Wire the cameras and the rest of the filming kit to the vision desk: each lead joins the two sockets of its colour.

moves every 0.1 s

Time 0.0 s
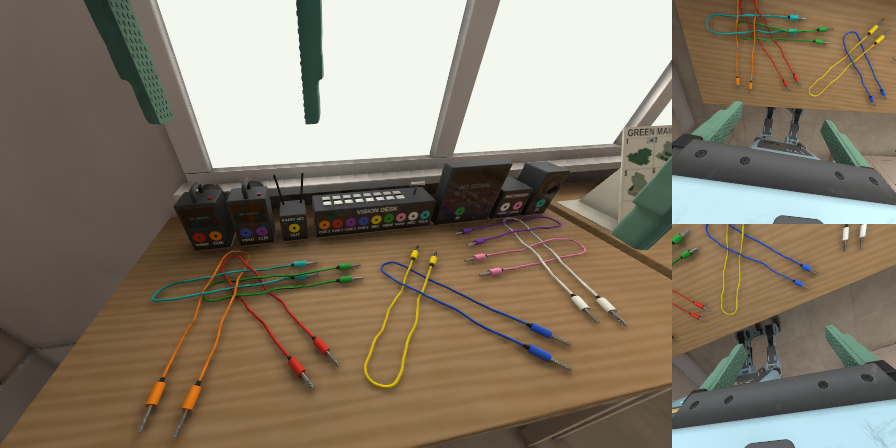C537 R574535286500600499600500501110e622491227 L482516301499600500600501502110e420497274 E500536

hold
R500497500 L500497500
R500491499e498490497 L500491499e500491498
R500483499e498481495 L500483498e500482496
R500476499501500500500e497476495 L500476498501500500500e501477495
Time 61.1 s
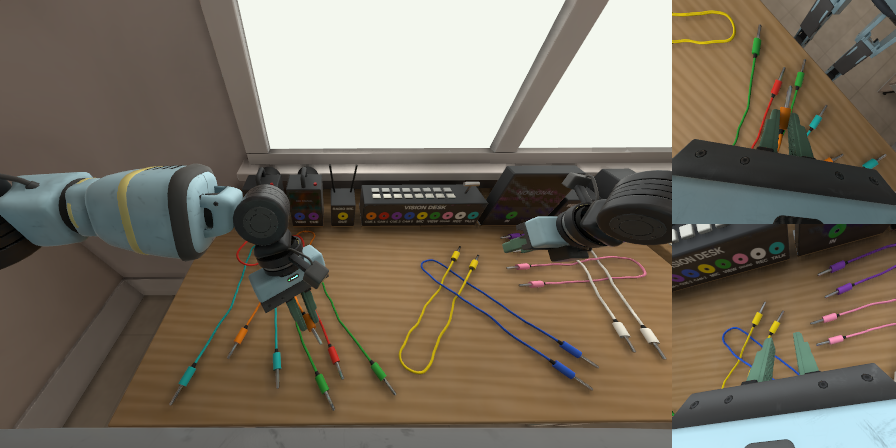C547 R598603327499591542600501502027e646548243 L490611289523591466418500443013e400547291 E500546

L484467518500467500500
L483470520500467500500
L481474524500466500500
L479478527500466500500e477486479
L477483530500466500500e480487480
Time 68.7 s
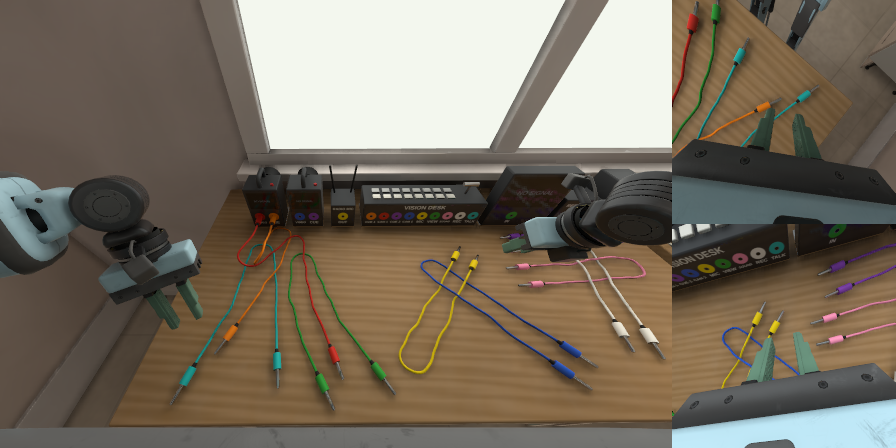C547 R598604327499591542600500502027e646549243 L438606287519591463411500455026e368546260 E500546

L497501488
L499500494
hold
L500500500
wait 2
B500499500
B500496500
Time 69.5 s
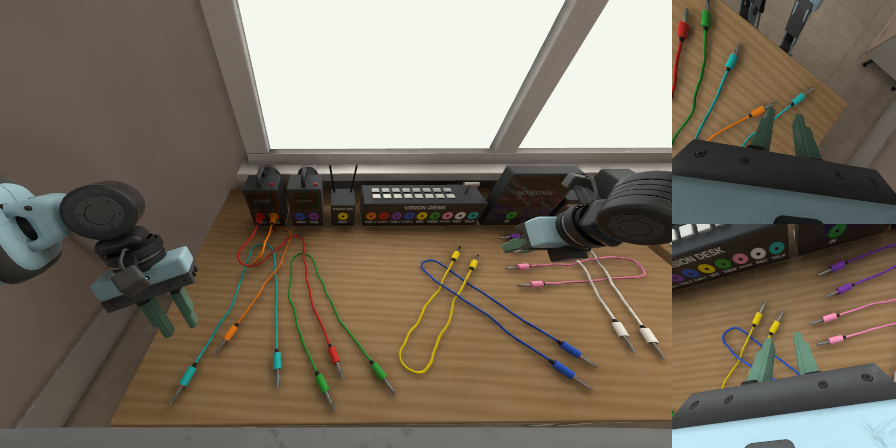C547 R598603327499591542600500502027e646549243 L437606285518591462410500457026e367547258 E500546

B500491500
B499486500
B499481500
B500477500
B500474500
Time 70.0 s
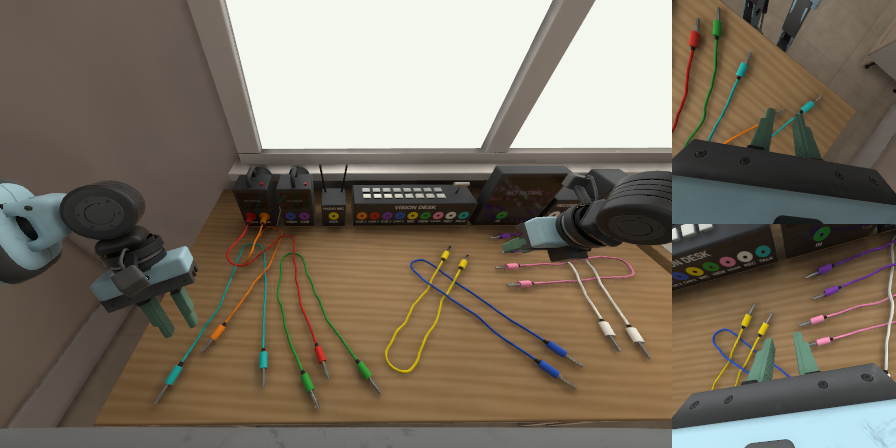C547 R598603328499591542600500502027e646549244 L437606285518591462410500457026e367547258 E500546

B500471500
B499468500
B499465500
B499464500
B499463500
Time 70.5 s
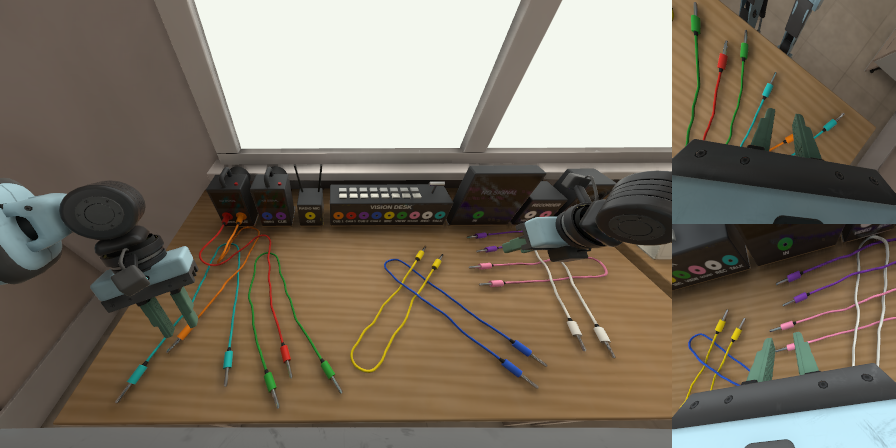C547 R598603327499591542600500502027e646549244 L437606285518591462410500457026e367547258 E500546

B499462500
B500463500
B500464500
B499465500
R499500500 B499466500
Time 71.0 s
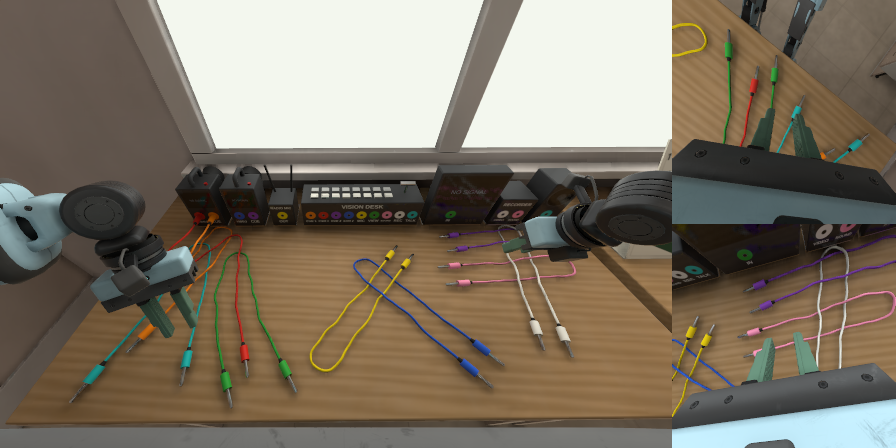C547 R598604327499591542600500502027e646548243 L437606285518591462410500457026e367546258 E500546

B500469500
B500472500
B499476500
B499480500
B500484500
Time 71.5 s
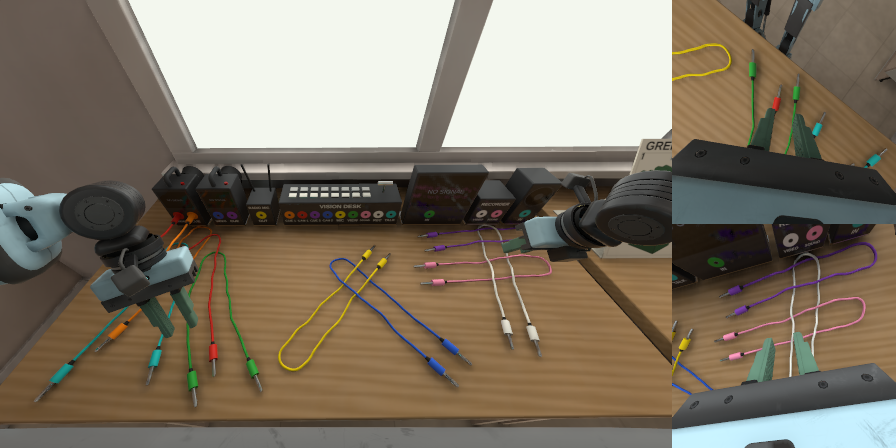C547 R597604327498591542600501503027e646549243 L437606285518591462410500457026e367546258 E500546

B500489500
B500494500
hold
hold
hold
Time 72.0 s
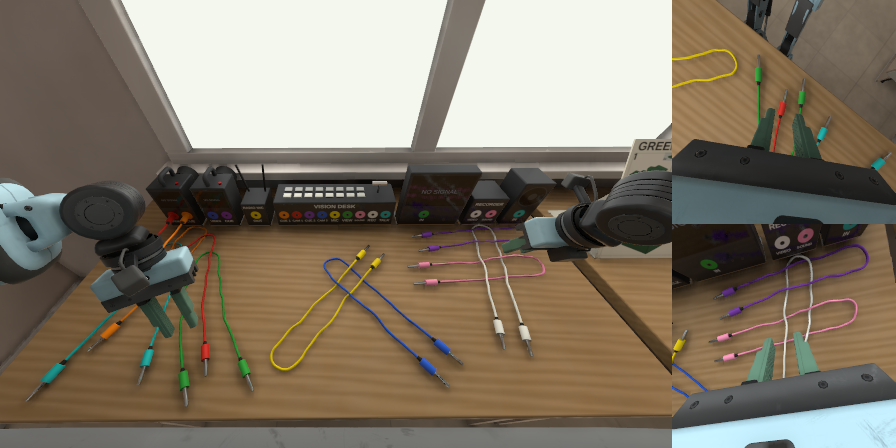C547 R598603327499591542600500502027e646549244 L437606285518591462410500457026e367547258 E500546

hold
hold
L500504499500500500497
L500509498
L501518497
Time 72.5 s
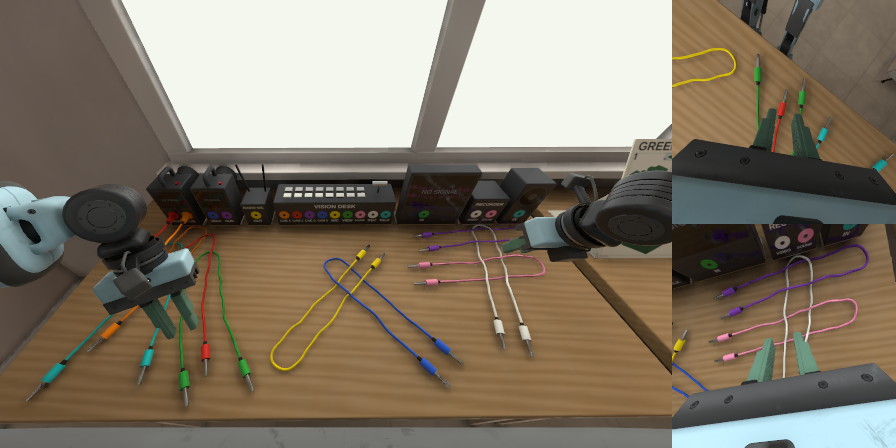C547 R598604327499591542600500502027e646549244 L437608285518591462410500457023e367547258 E500546

L501525496
L501529496500501500500
L501529496
L501529497
L501528497e504508505
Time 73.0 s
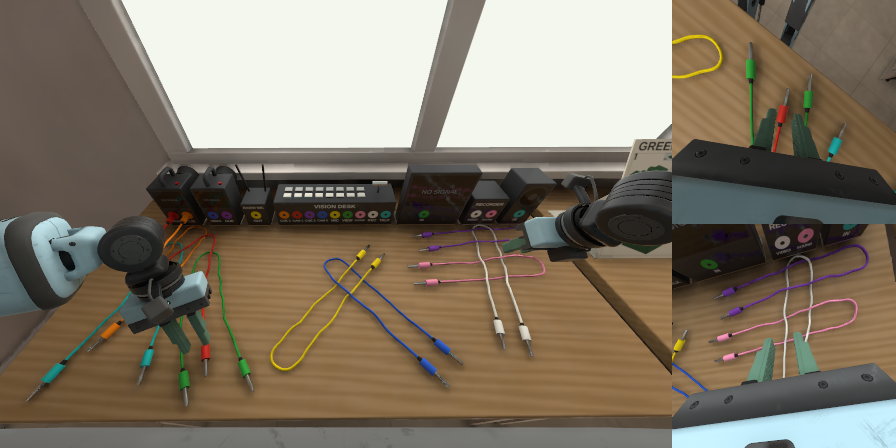C547 R597604327499591542600500502027e646549244 L438623282518591462410500457023e368553259 E500546

L500523498
L500516499500500500500
L500510500
L500506500
L500503500
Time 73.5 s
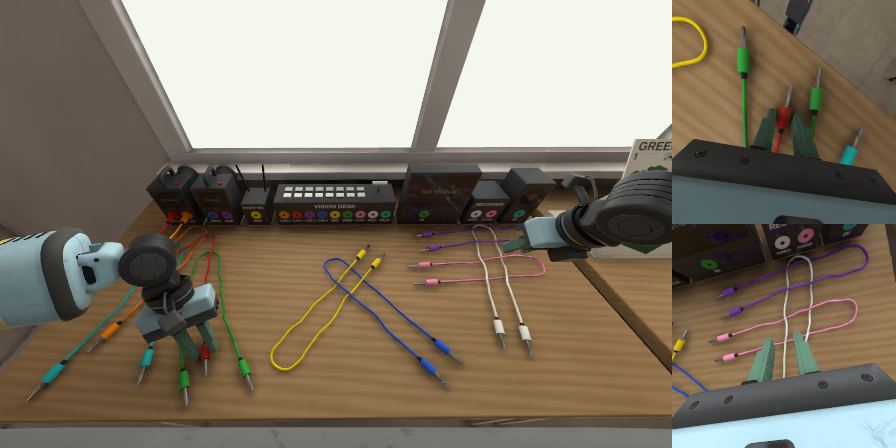C547 R597603327499591542600500502027e646549243 L438631282518591462409500458023e369555261 E500546

hold
L500501500500500500477
hold
hold
hold
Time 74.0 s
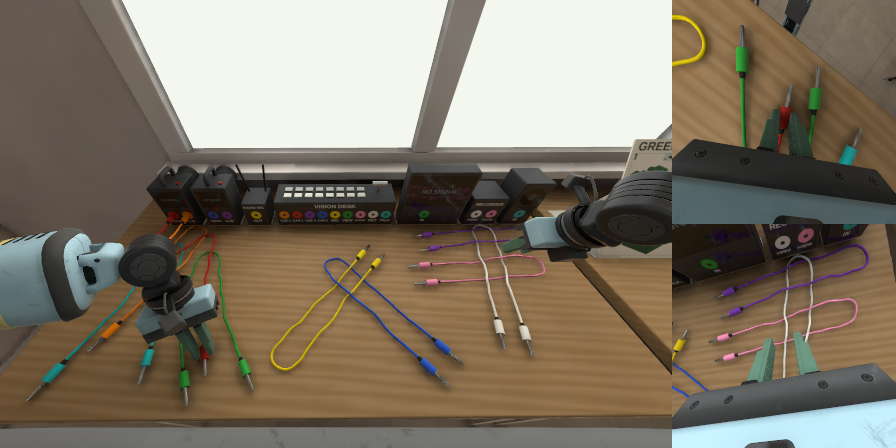C547 R598603327499591542600500502027e646549244 L438631282518591461409500458013e369555261 E500546

hold
hold
L501494500
L501484500
L502467502500495500500
L503453504500488500500
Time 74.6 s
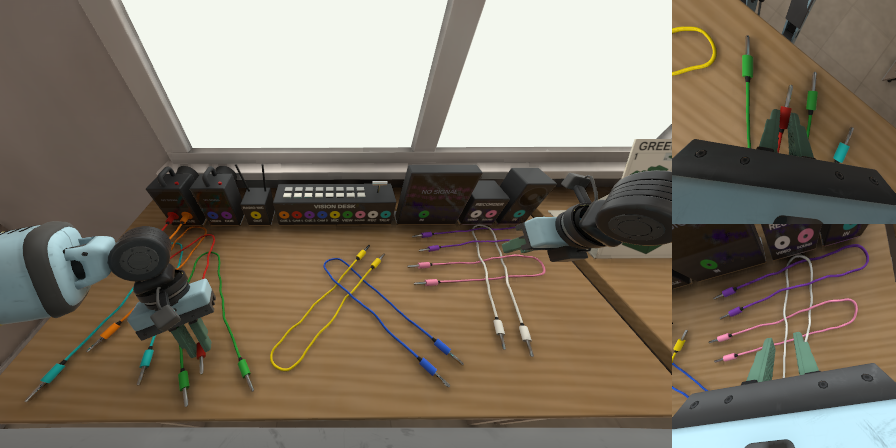C547 R597604327499591542600500502027e646549243 L438624282519591462411500455013e368553259 E500546

L505448507500478500500e493482486
L508448511499470500500e492481485
L511450514499466500500e494483487
L512451516499465500500
L514451519500465500500
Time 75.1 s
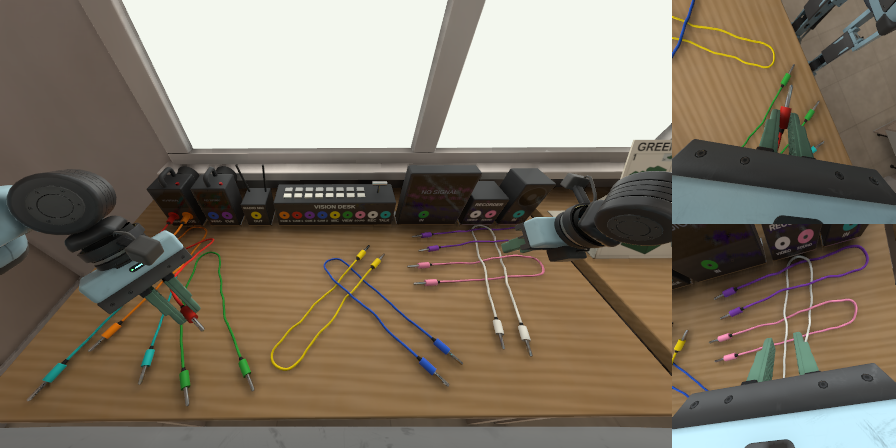C547 R597604328499591542600500502027e646549244 L443597289535591477447500415013e364545252 E500546

L516456521500466499500
L521461527500466499500
L525469534500465500500e512481518
L528483539500465500500e517481525
L530496542500465500500e520483528
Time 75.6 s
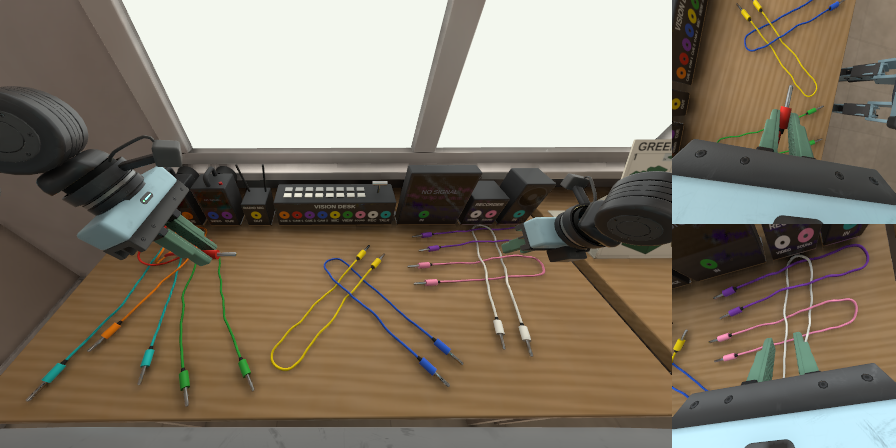C547 R597604327499591541600500502027e646549244 L454578305541591503508500400013e369535259 E500546

L529508543500465499500
L527517542500465499500
L523525541500465500500
L520531540501465500500
L516536538501465500500e531501530
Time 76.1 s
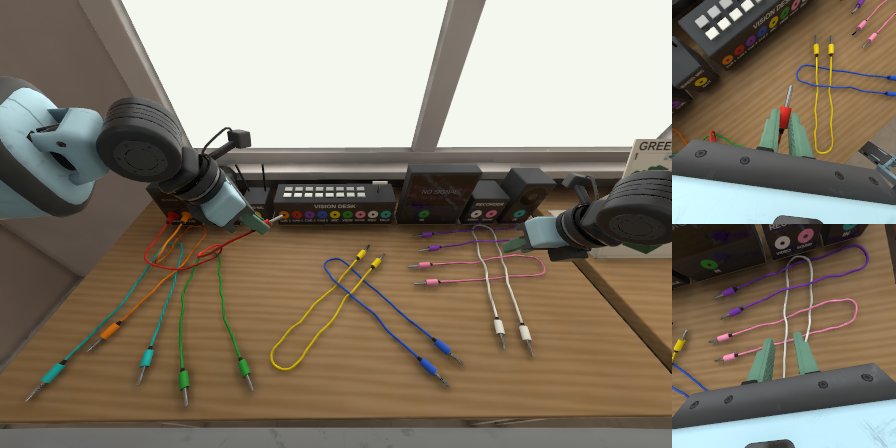C547 R597603327499591542600500502027e646548243 L468587327531591528567500425013e383532275 E500546

L512539536500465500500e532504529
L510541535500465500500
L509544534500465500500
L507543534500466500500
L505541533501469500500
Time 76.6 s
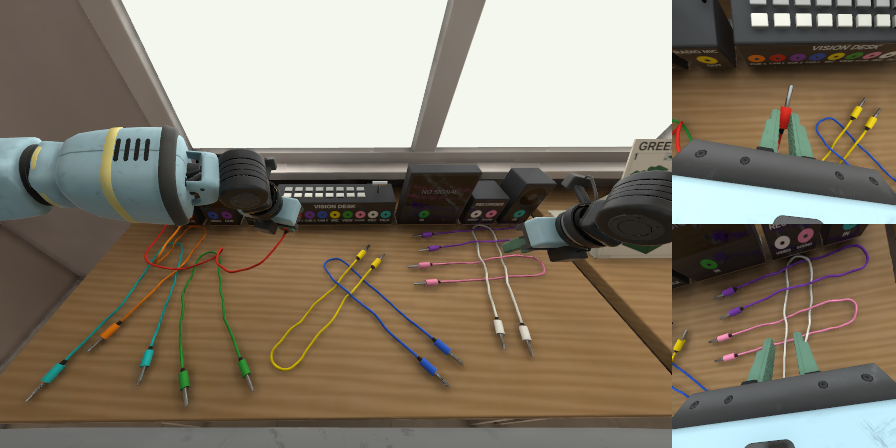C547 R597603327499591542600500502027e646549243 L473609346509591541598500480013e402538291 E500546

L503534528501478500500e531517516
L501526521500488500500e521514510
L499515513
L499509506
hold
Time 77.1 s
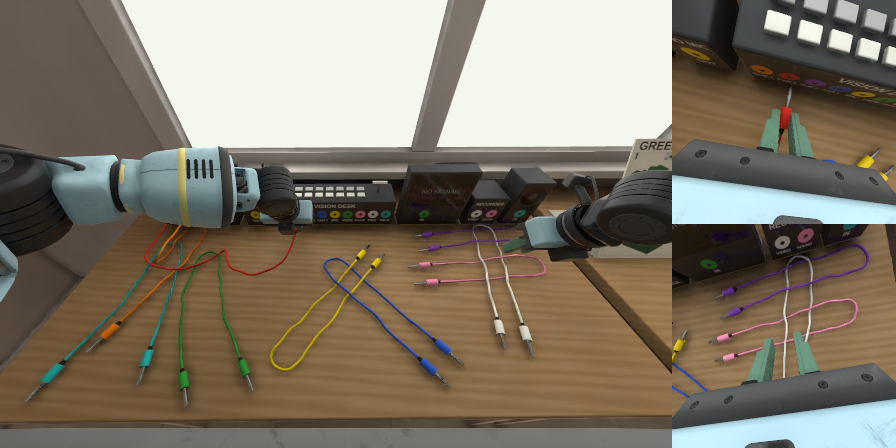C547 R597603327499591542600500502027e646548243 L474620356500591542600500501013e411545296 E500546

hold
L499501500
hold
hold
L500500500
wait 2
L498501503499499501500
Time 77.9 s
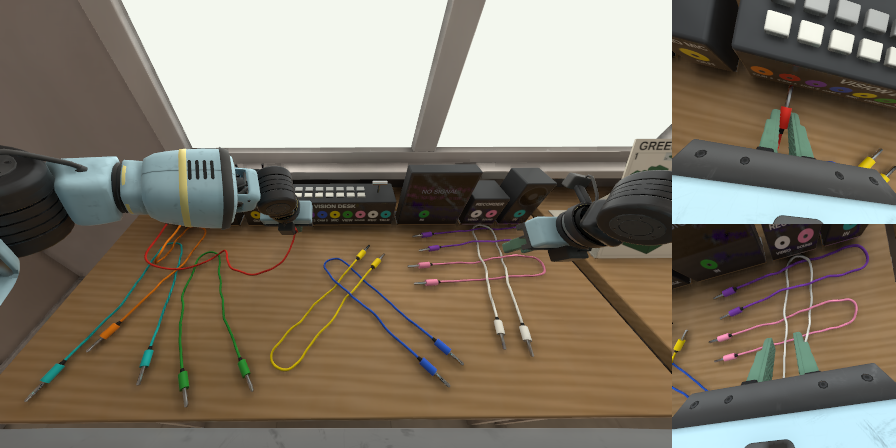C547 R598603327499591542600500502027e646548243 L474620356500591542600500501013e411545296 E500546

L497502505497499501500
L498501507
L499500508
L500500508
L500500506
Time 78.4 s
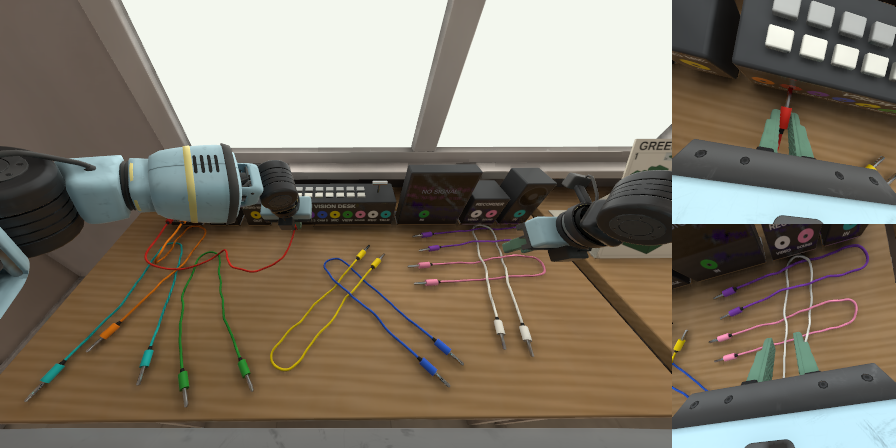C547 R598603327499591542600500502027e646548243 L473621360498592540600501502013e413546297 E500546

L500500504
hold
hold
hold
L500500505
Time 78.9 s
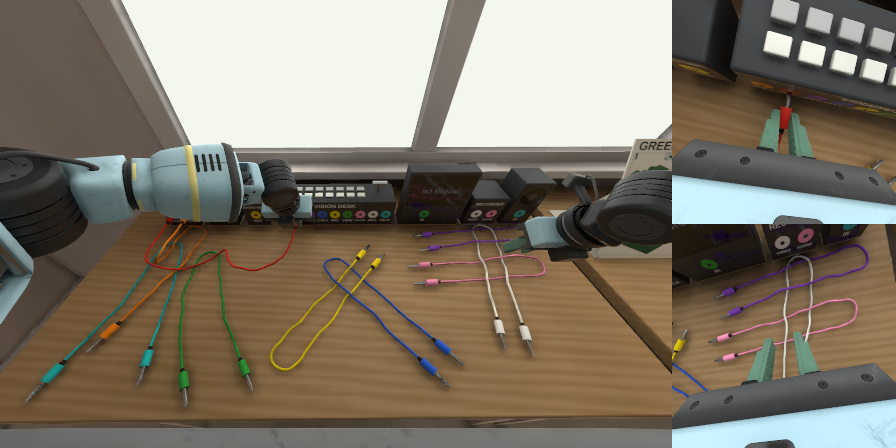C547 R597603327499591542600500502027e646548243 L473621361498592540600501502013e414546297 E500546

L500500512
L500500516
L500500518
L499500518
L499500518
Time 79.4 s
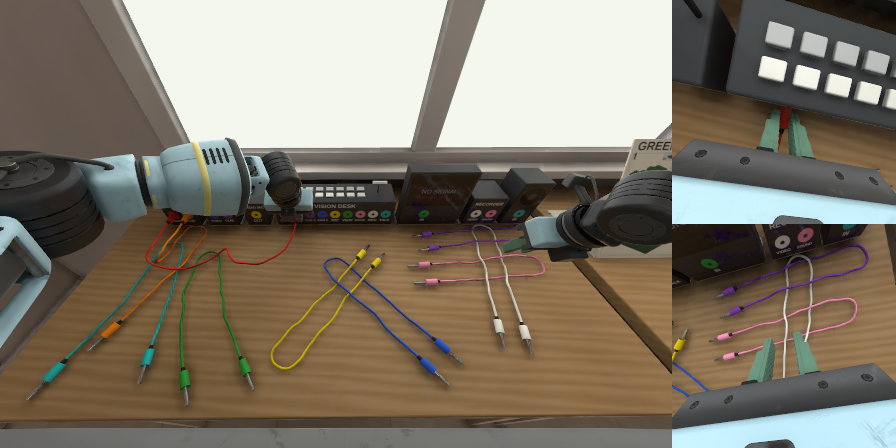C547 R597603328499591542600500502027e646549244 L473621367498592538600501502013e417548298 E500546

hold
hold
L499500508e501497500
L499500505e498496499
L500500504e498498499
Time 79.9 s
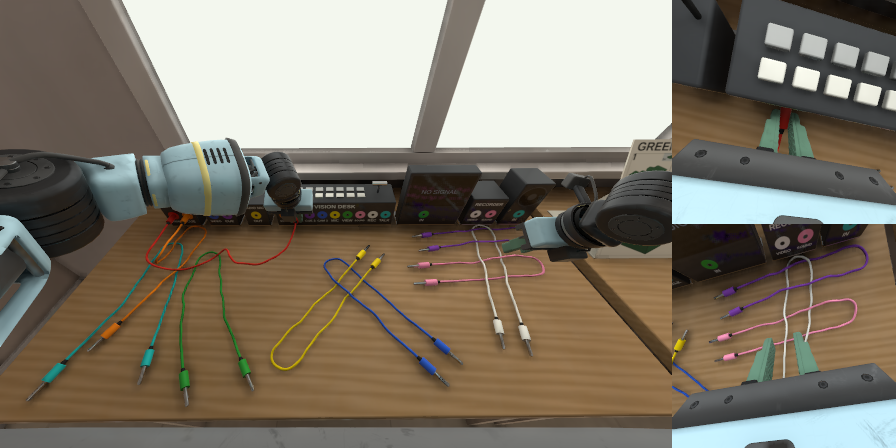C547 R597604328499591542600500502027e646548244 L473621367498592539600501502013e417547298 E500546

hold
hold
L500500502
L500500500502500500513
L500500499
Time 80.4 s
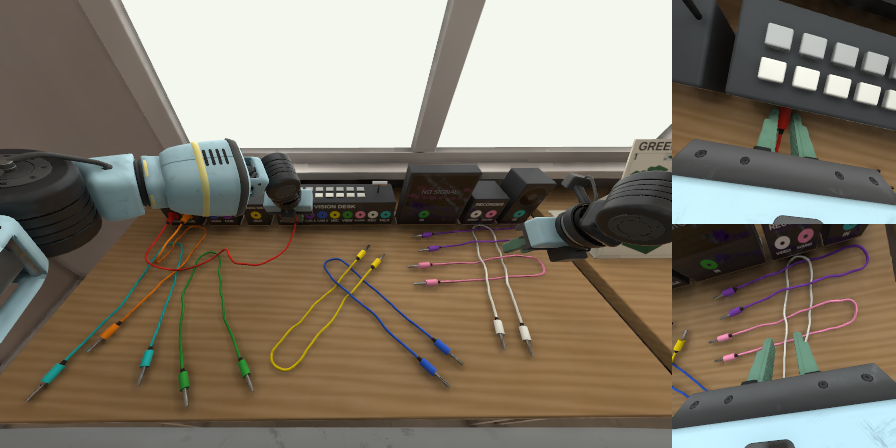C547 R597604327499591542600500502027e646549243 L473621366498592540600501502024e417547298 E500546

hold
hold
L500499500
L500495498499500500500
L500488495498501500500
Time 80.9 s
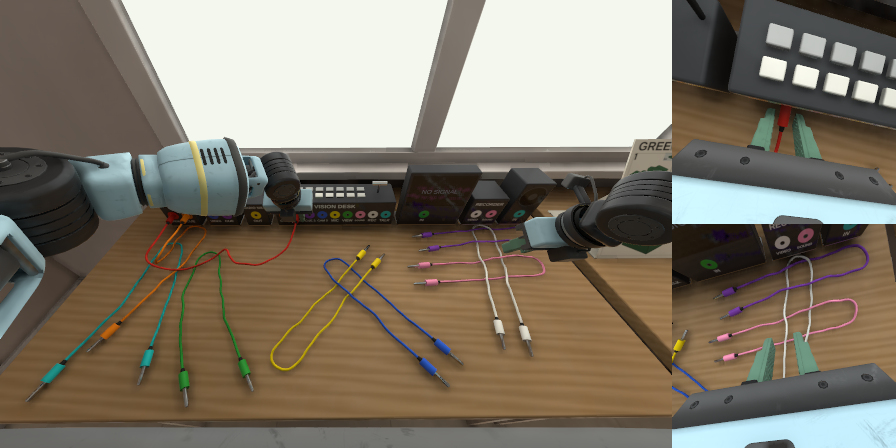C547 R597604327499591542600500502027e646549243 L473619365498592539600501502026e416547298 E500546

L495479489499505500500
L489473484500512500508
L480476479500522500500e461483483
L473484477500529500500
L469490476500533500500
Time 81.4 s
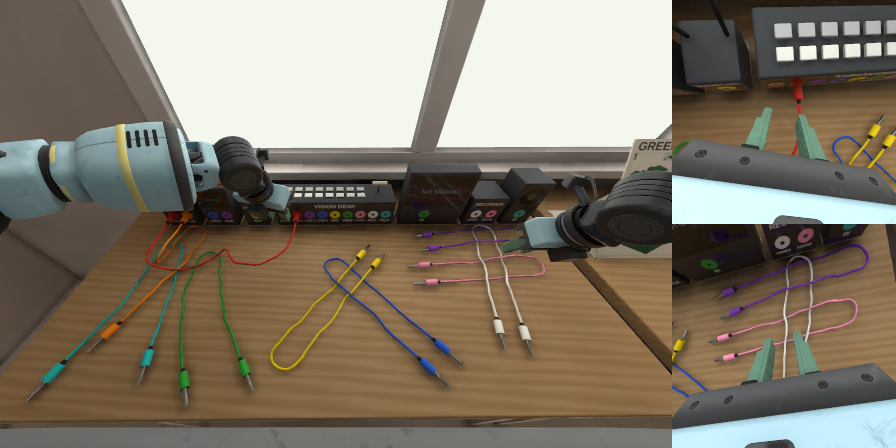C547 R598604327498591542600501502027e646549243 L464608355512592537594501466034e400540290 E500546

L468494475500534500500
L468495475500534500500
L468496475500535500500e464505470
L467497476500535500500e470506472
L467497476500534500500e475506474
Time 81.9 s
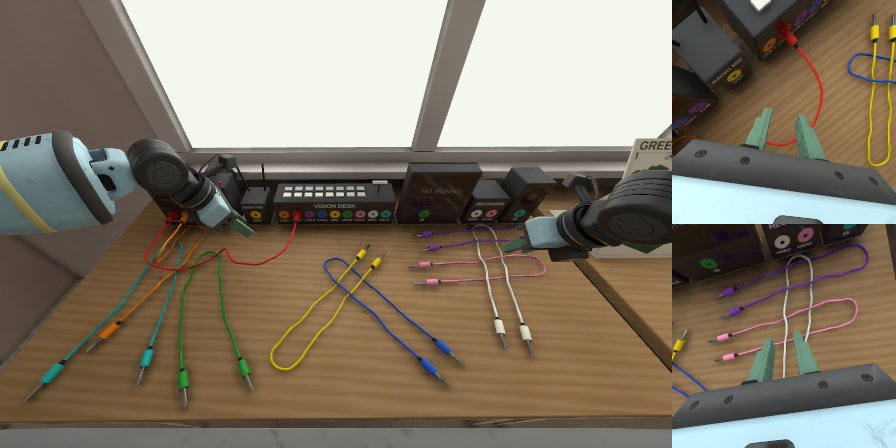C547 R598603327499591542600500502027e646549243 L446606342532592522556501417034e379542274 E500546

L467497476500534500500e479507476
L467499475500535500500e483507479
L467500475500535500500e485506480
L467500476500535500500e490504486
L467502475499535500500e492504488
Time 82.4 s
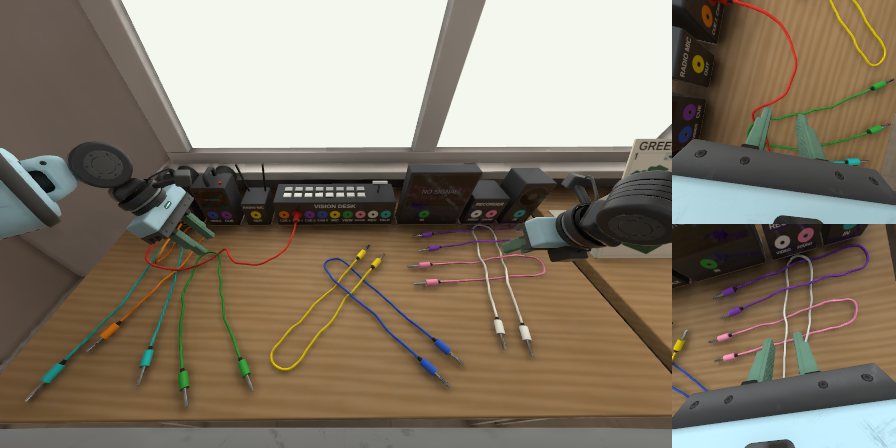C547 R598603327499591542600500502027e646549243 L429605328540592498495500400034e370546263 E500546

L467501475500534500500e493503489
L466503475500534500500e494503490
L467504475500535500500e496504494
L467505476499535500500e497502495
L467505476499534500500e496500492
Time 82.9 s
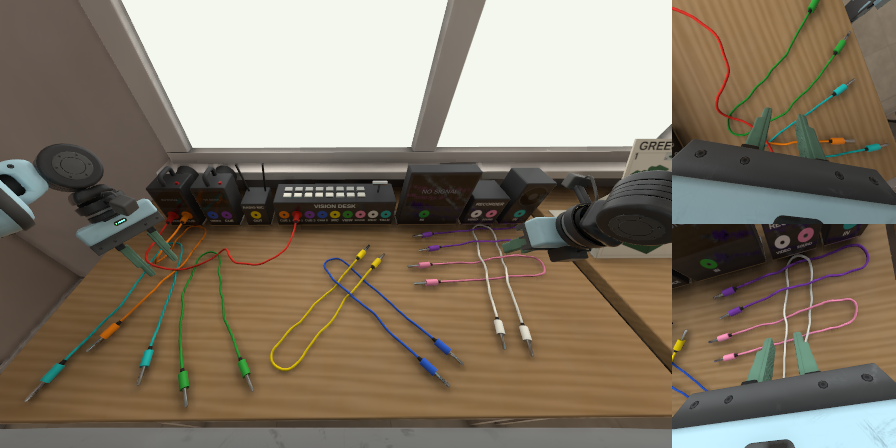C547 R598603327499591541600500502027e646549243 L412607316533591476442499419034e367547257 E500546

L466505476500534500500
L467507475500534500500
L467507476499534500500
L467507476499534500500
L468510476500533500500
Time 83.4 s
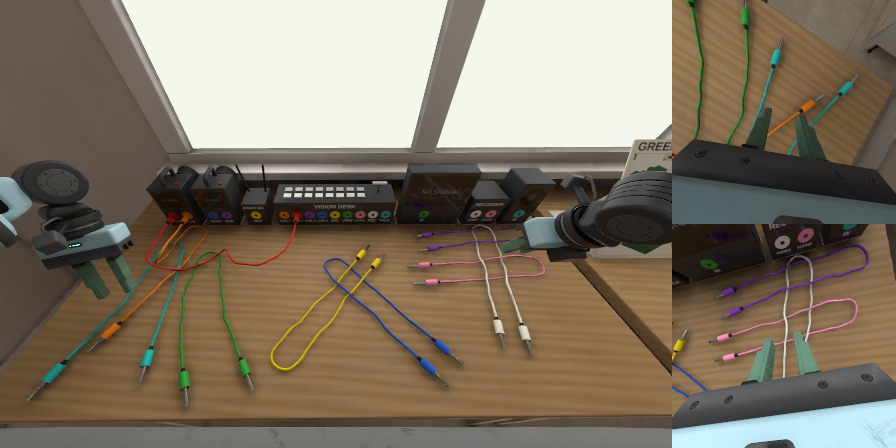C547 R597604327499591542600500502027e646549244 L393611301510591459403500475034e364549252 E500546

L470512478500530500500
L478514484500521501500
L487516491500512501500
L495512497
L499507500
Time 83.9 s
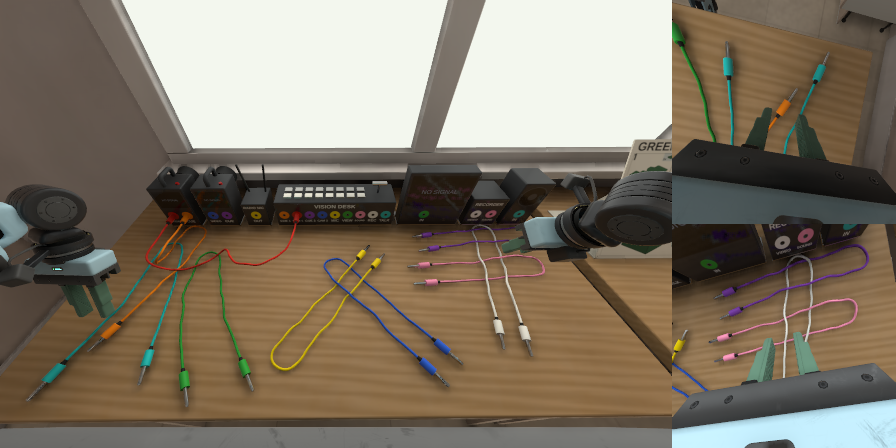C547 R597604328499591542600500502027e646549244 L384617295498591458400499502034e362551246 E500546

L500503500500500500500
hold
hold
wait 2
L500504498
L500509496
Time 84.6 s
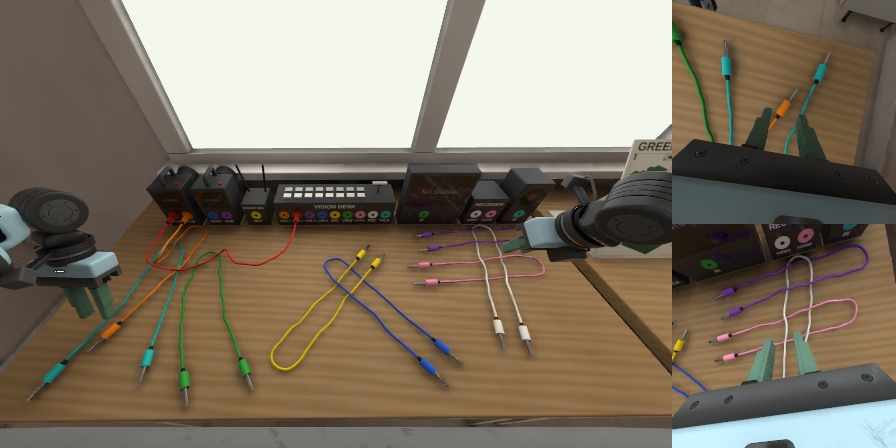C547 R597604328499591542600500502027e646549244 L384619295498591458400499502034e362551246 E500546

L500519493e499501498
L500526492500499500500
L500524494
L499519497
L499512499
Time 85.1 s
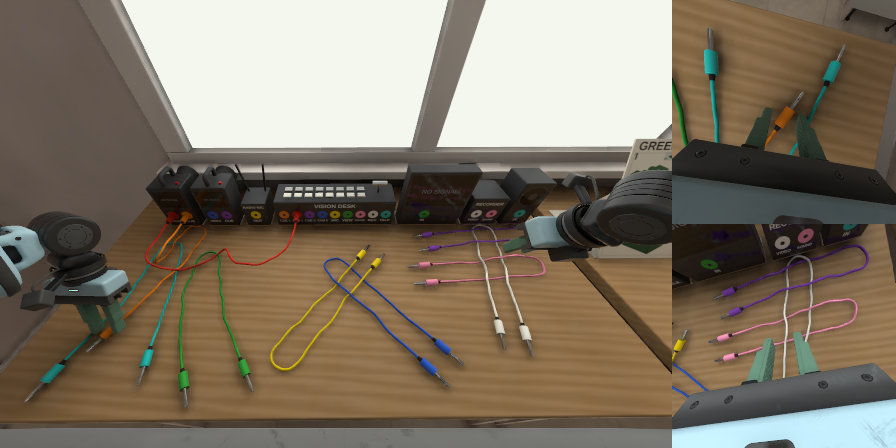C547 R598603327499591542600500502027e646548243 L384630291499591458400499501034e362553246 E500546

L500506500
L501503500
hold
L500501500
L500501500500500500466
hold
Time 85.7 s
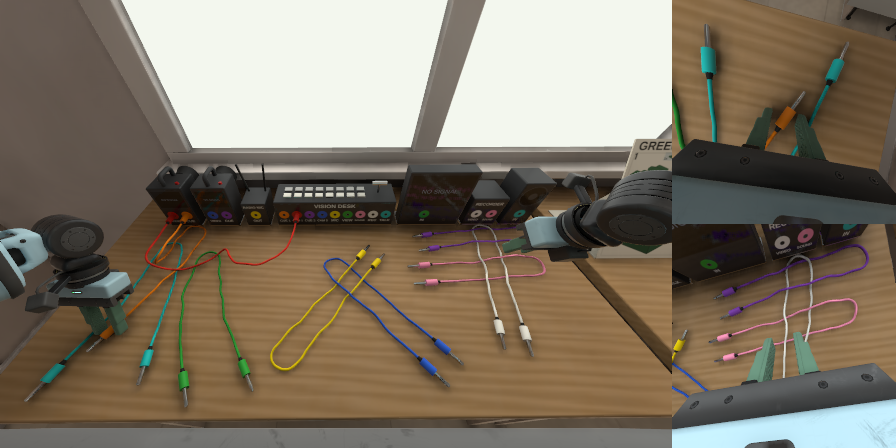C547 R598603327499591542600500502027e646549243 L384631292499591458400499501033e362553246 E500546

hold
hold
hold
hold
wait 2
L499492500
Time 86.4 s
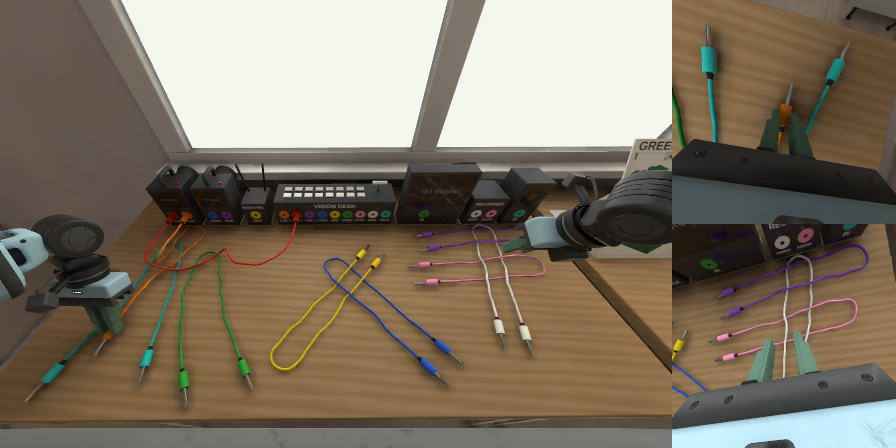C547 R597603327499591542600500502027e646548243 L384631291499591458400499501013e362553246 E500546

L499481500500499500500
L502461501500495500500
L505446501499489500500
L508439503500480500500
L510439504500473499500e497486492
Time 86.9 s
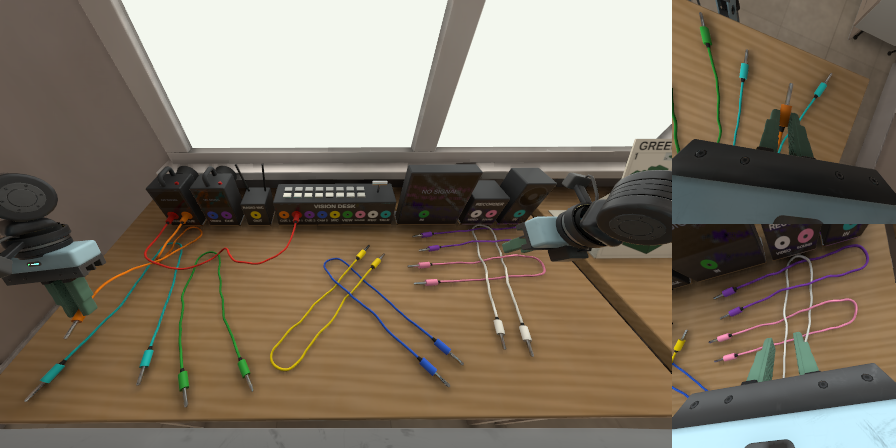C547 R597603327499591542600500502027e646548243 L387606293508591459402499479013e360549242 E500546

L513439506499469499500
L514439507499468500500
L514440506499469500500
L515440506499469499500
L517441507496468496500
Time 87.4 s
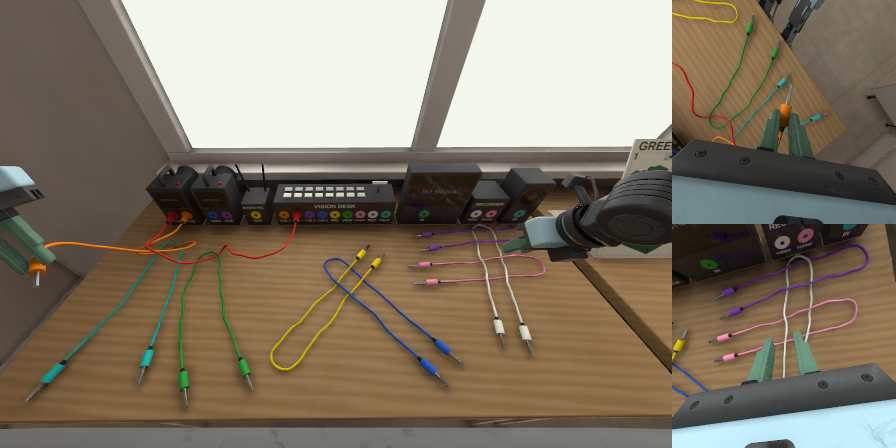C547 R598603327499591542600500502027e646549243 L394577296528591468426500433013e360543240 E500546

L521443510494468493500e504485505
L531451514494469491500
L541459519495469491500
L549475523497469494500
L553489525499468497500
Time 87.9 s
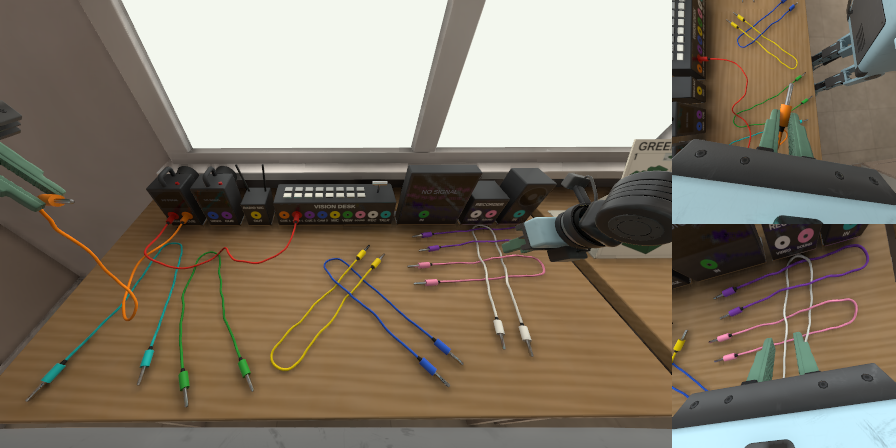C547 R597604327499591542600500502027e646549244 L415553306555583489481499402013e362537244 E500546

L556500526500468499500
L556507527500468501500e506491511
L554514528500468503500e509488516
L550521529500468505500e513488523
L544531530498468506500e517487528
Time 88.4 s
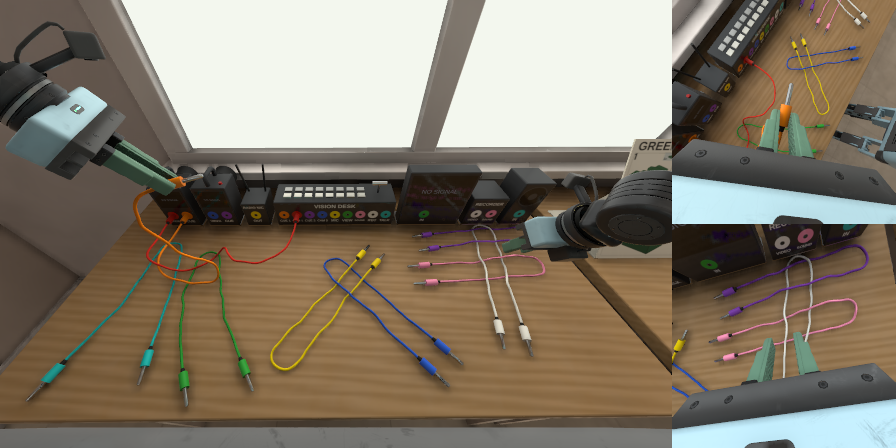C547 R597603327499591542600500502027e646549244 L443559321547586519539499408013e366532253 E500546

L538540530497468507500
L530547529496469507500
L523552527497469506500
L518556526498468504500e527500533
L515557526499468501500e528505532
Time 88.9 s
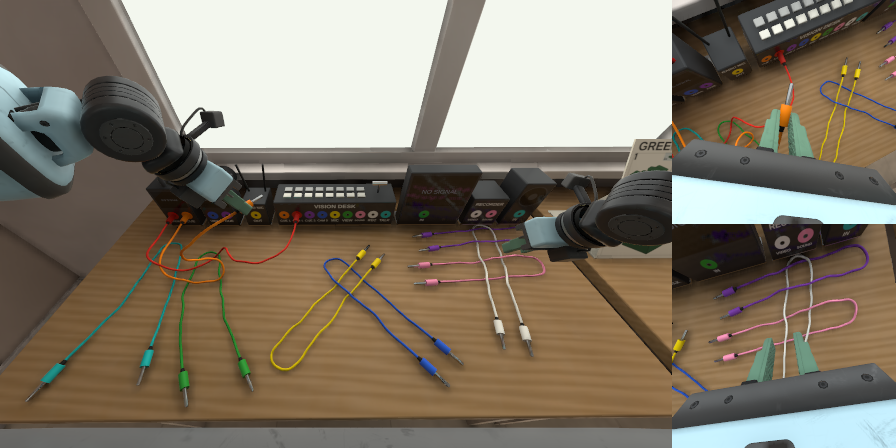C547 R598603327499591542600500502027e646548243 L457585336523591534584500445013e380528271 E500546

L514557526500468500500e529510532
L513557527501469501500e534516535
L513555529501470501500e539521534
L511554529501472501500e540524531
L507543526501481500500
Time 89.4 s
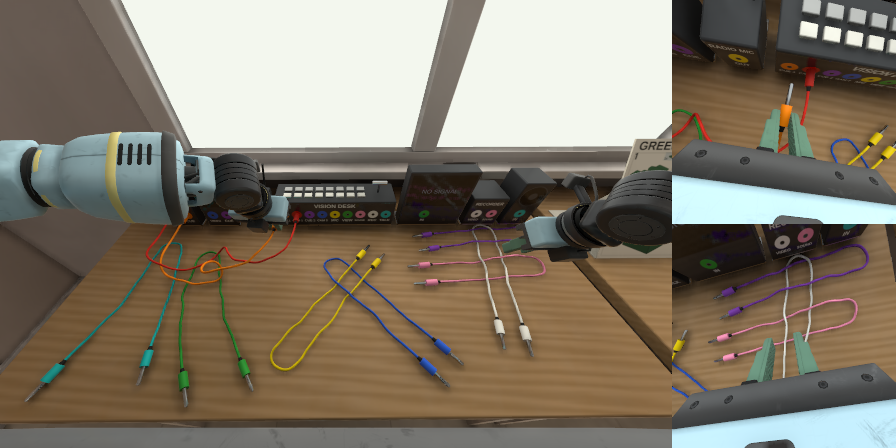C547 R597603327499591542600500502027e646549243 L464613350501591542600500496013e398537289 E500546

L502530522501490500500
L499519515
L499510508500499501500
hold
L500501501
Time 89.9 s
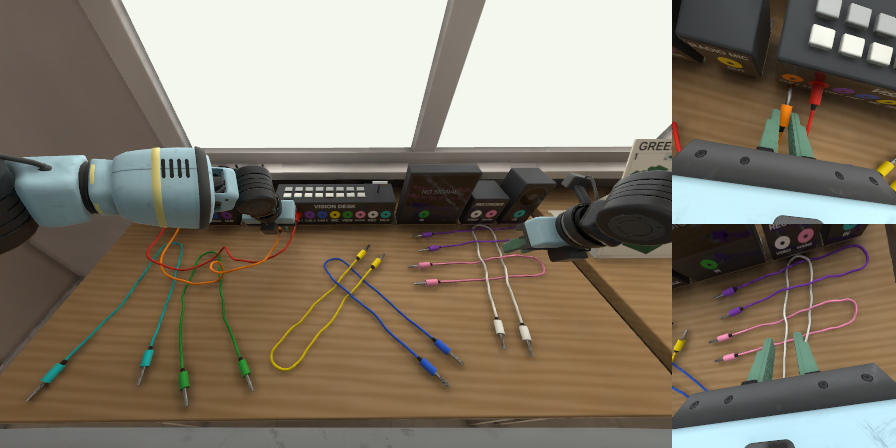C547 R597603327499591542600500502027e646549243 L464620356499591542600501502013e404543293 E500546

hold
hold
hold
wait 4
L500500502
L500501504
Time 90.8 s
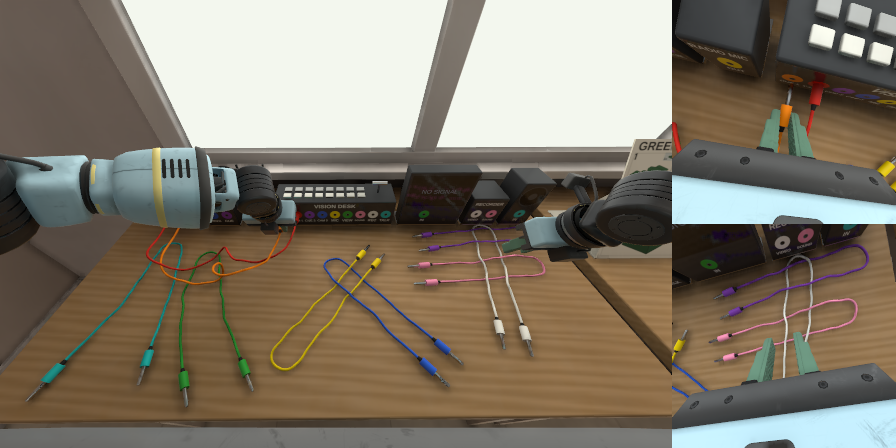C547 R597603327499591542600500502027e646549243 L464620357498591542600501502013e405543293 E500546

L500501506499500499500
L500500508
L500500512
L500500516
L500499517
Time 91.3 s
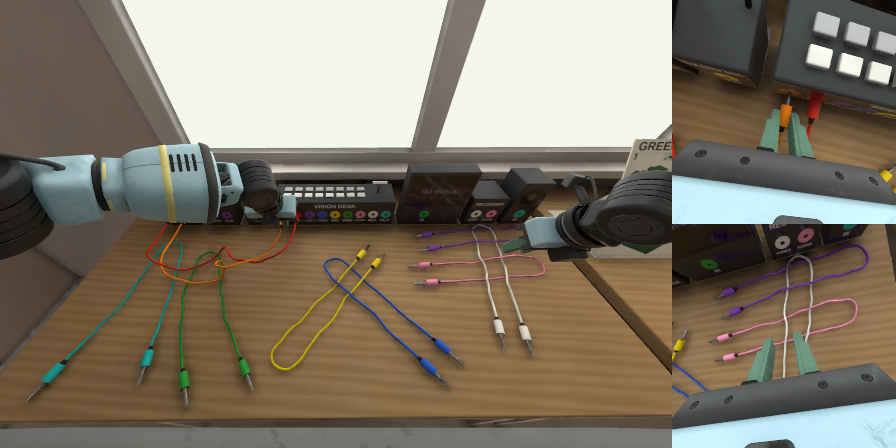C547 R598603327499591542600500502027e646549244 L464621362499591541600500502013e407545294 E500546

L500499518501500500500e510500504
L500499517
L500499516
L500499512
hold
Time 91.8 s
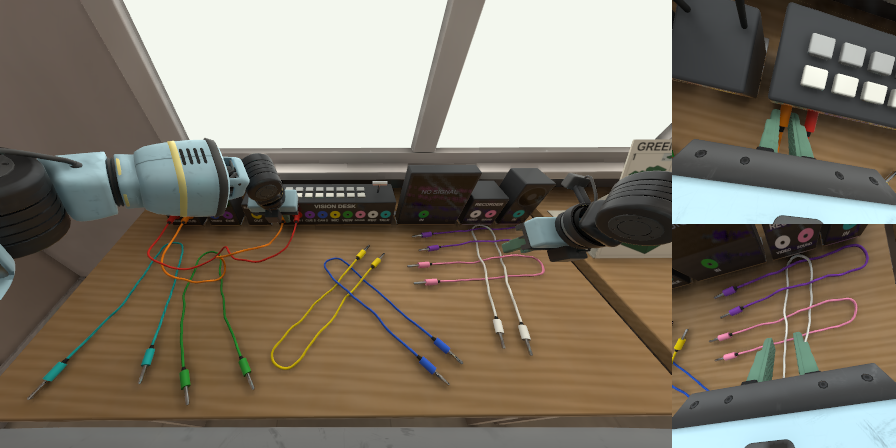C547 R598603328499591542600500502027e646549244 L464621366499592540600501502013e410545296 E500546

L499499507
L499499503
L500499503
L500499503
hold
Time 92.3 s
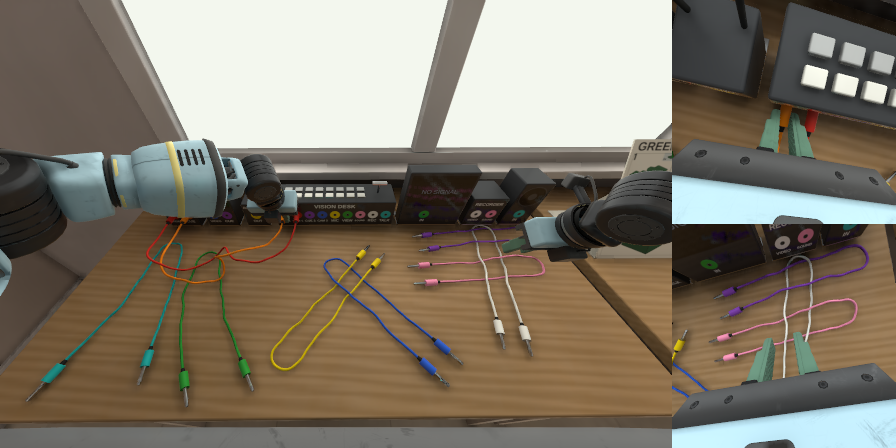C547 R598604328499591542600500502027e646549244 L464621366499592540600500502013e410545295 E500546

hold
hold
L500499501
L500499500501500500513
L500499499
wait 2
